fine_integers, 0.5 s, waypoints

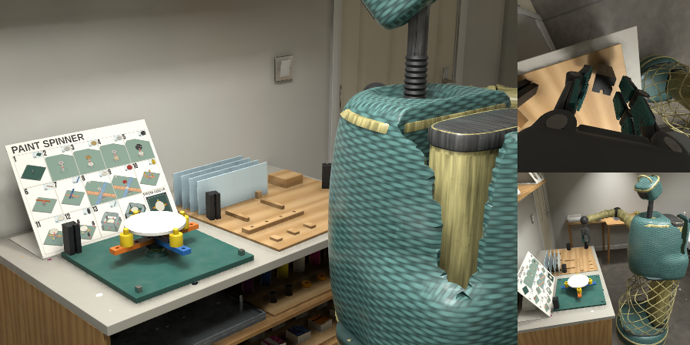R 566 -429 93, 0 0 -100, -90 43 1, 48. Base. Camera -879 1062 731, 77 -57 -29, -60 -80 -1
56619,-42884,9302,16813,-26514,-92,4770,0,0,0

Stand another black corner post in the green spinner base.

56596,-42894,7449,16821,-26526,-91,4771,-1,0,4
